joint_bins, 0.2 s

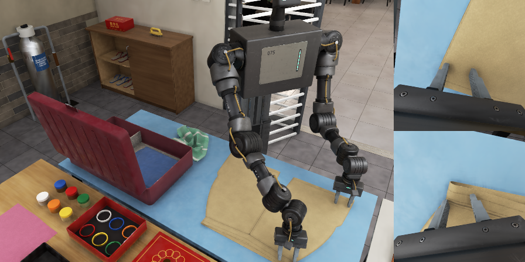R joints 46 3 -24 31 -25 -63 68, 673 -223 16, 18 -10 -98, -47 -88 0, 44. L joints 16 -5 -9 78 -8 -92 -25, 516 150 15, 5 -5 -100, -68 -73 0, 43. Torso joints 896. Base. Camera 1232 -728 1104, -78 23 -58, 31 95 -3

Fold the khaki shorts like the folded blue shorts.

127 129 128 132 127 127 129 89 128 128 127 128 129 128 129 90 128 128 128 128
